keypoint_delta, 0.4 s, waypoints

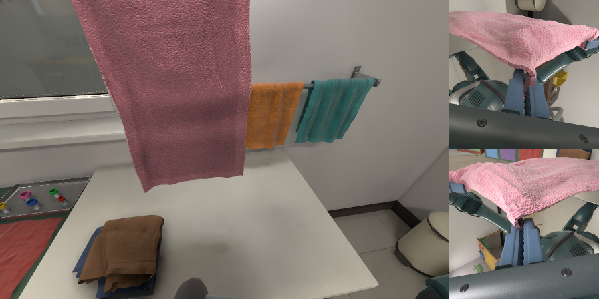R 33 -118 287, -72 67 -19, 58 73 35, 3. L -177 -115 258, 74 67 5, 67 -73 -13, 4. Base. Camera 1339, 0 60 80, 100 0 0

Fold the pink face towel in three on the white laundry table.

R499499501505505500500498496 L500500501503496497497503498 B499500500
